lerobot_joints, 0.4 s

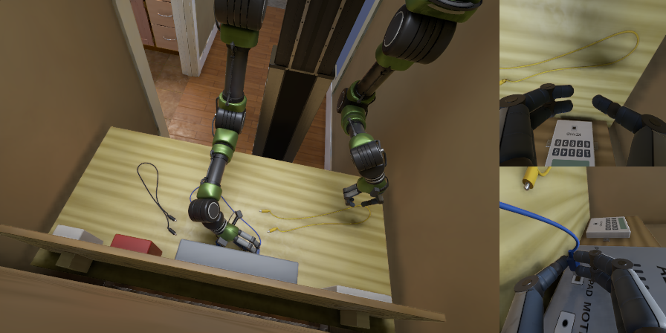R joints 2 5 84 35 -79 -80, 551 -43 76, 28 93 -24, 4 24 97, 7, tips 0 -28 148, 12 -4 138, -12 -4 137. L joints -4 -24 139 -42 -100 -94, 344 279 147, 24 0 -97, 0 100 0, 24, tips 0 21 130, 12 -20 131, -12 -20 131. Torso joints 692. Base. Camera 744 -123 955, -50 0 -87, -17 98 10
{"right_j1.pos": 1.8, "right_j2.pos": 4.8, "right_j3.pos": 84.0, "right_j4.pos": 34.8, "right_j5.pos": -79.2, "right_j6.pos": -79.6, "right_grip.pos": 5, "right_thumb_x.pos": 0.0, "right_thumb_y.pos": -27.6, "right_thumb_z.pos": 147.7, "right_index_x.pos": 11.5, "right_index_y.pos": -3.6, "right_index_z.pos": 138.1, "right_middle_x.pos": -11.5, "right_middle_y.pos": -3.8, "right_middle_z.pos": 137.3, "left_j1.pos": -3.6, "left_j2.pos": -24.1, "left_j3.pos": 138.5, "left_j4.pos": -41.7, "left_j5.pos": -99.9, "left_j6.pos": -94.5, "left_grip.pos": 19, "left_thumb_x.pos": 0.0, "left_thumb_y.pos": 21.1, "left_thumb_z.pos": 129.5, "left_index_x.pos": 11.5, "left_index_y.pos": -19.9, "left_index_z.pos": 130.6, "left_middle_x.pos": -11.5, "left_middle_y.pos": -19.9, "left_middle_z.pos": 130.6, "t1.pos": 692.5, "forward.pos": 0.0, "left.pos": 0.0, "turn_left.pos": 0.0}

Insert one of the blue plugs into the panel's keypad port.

{"right_j1.pos": 1.7, "right_j2.pos": 5.9, "right_j3.pos": 82.6, "right_j4.pos": 34.8, "right_j5.pos": -78.8, "right_j6.pos": -79.7, "right_grip.pos": 0, "right_thumb_x.pos": 0.0, "right_thumb_y.pos": -16.1, "right_thumb_z.pos": 145.3, "right_index_x.pos": 11.5, "right_index_y.pos": -11.2, "right_index_z.pos": 132.5, "right_middle_x.pos": -11.5, "right_middle_y.pos": -9.7, "right_middle_z.pos": 133.7, "left_j1.pos": -3.6, "left_j2.pos": -24.1, "left_j3.pos": 138.6, "left_j4.pos": -41.7, "left_j5.pos": -99.9, "left_j6.pos": -94.5, "left_grip.pos": 19, "left_thumb_x.pos": 0.0, "left_thumb_y.pos": 21.3, "left_thumb_z.pos": 129.6, "left_index_x.pos": 11.5, "left_index_y.pos": -20.2, "left_index_z.pos": 130.8, "left_middle_x.pos": -11.5, "left_middle_y.pos": -20.2, "left_middle_z.pos": 130.8, "t1.pos": 692.5, "forward.pos": 0.0, "left.pos": 0.0, "turn_left.pos": 0.0}
